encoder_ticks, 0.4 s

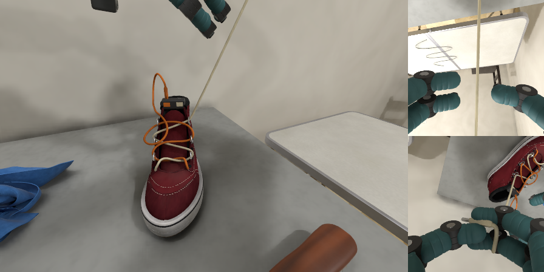R joints 114 82 -80 114 103 -71 -71, 476 -198 1153, 39 22 -89, -62 78 -8, 0, tips 0 0 123, 12 4 134, -12 -2 127. L joints 105 48 -87 97 122 -34 -125, 481 -93 1064, 8 -75 -66, 99 2 11, 28, tips 0 23 129, 12 -22 131, -12 -22 130. Torso joints 479. Base. Head -12 30. Camera 197 -19 1058, 85 -18 -50, -21 -98 0
3343,2986,1140,3343,3225,1238,1236,0,0,0,123,12,4,134,-12,-2,127,3241,2594,1063,3151,3437,1663,628,28,0,23,129,12,-22,131,-12,-22,130,479,0,0,2048,1912,2391

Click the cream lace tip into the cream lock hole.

3343,2986,1141,3341,3226,1237,1235,0,0,7,119,12,-13,120,-12,-10,122,3241,2595,1063,3151,3436,1664,628,28,0,22,129,12,-22,131,-12,-22,130,479,0,0,2048,1912,2391
